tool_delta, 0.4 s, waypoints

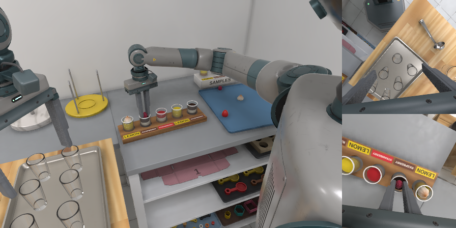R -137 552 835, 0 100 -1, -83 -1 -56, 20. L -270 322 319, 0 100 0, -37 0 -93, 128. Base. Camera 637, -2 56 83, 100 4 0

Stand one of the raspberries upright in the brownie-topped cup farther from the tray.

R500500500501499500513 L500500500500500500500 B500500500
